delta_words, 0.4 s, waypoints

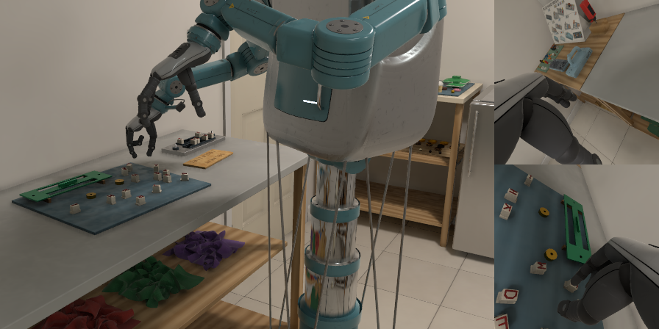R -312 478 1600, 0 100 0, -92 0 -38, 15, tips 15 25 124, 15 68 126, 7 44 74. L -140 236 1043, 0 100 0, 84 0 54, 96, tips 15 12 123, 21 -106 124, 4 -106 125. Base. Camera 1406, 0 31 95, 100 0 0

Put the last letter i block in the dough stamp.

R left 53 up 1 near 132 tipnear 1 ccw 14 open 1t500500500i500500500m500500499 L right 0 B500500500
